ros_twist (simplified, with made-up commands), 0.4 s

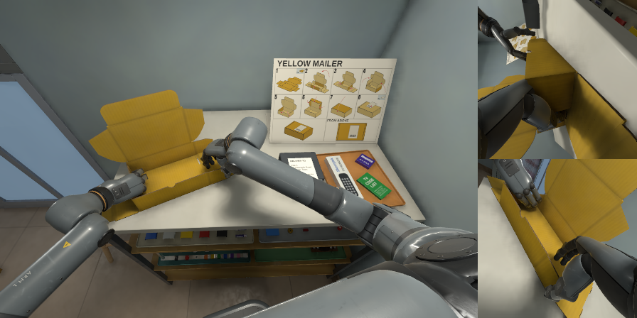R 534 -79 53, 0 0 -100, 81 59 0, 56, tips 17 11 124, 27 83 124, 6 83 124, -16 83 121. L 581 189 23, 78 10 -62, -14 99 -2, 0, tips 16 -40 123, 24 -53 125, 6 -53 124, -13 -54 120. Base. Head -17 50. Camera 119 -24 593, 62 -19 -76, -29 -96 0

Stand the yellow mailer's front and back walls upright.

right_twist: {linear: {x: 0.056, y: 0.018, z: -0.008}, angular: {x: 0.00, y: 0.00, z: 0.00}}
right_gripper: {position: 0.056}
right_thumb: {thumb_x: 0.000, thumb_y: 0.000, thumb_z: 0.000}
right_index: {index_x: 0.000, index_y: 0.000, index_z: 0.000}
right_middle: {middle_x: 0.000, middle_y: 0.000, middle_z: 0.000}
right_ring: {ring_x: 0.000, ring_y: 0.000, ring_z: 0.000}
left_twist: {linear: {x: 0.000, y: 0.000, z: 0.000}, angular: {x: 0.00, y: 0.00, z: 0.00}}
left_gripper: {position: 0.000}
left_thumb: {thumb_x: 0.000, thumb_y: 0.000, thumb_z: 0.000}
left_index: {index_x: 0.000, index_y: 0.000, index_z: 0.000}
left_middle: {middle_x: 0.000, middle_y: 0.000, middle_z: 0.000}
left_ring: {ring_x: 0.000, ring_y: 0.000, ring_z: 0.000}
cmd_vel: {linear: {x: 0.000, y: 0.000}, angular: {z: 0.000}}
head: {pan: 0.00, tilt: 0.00}
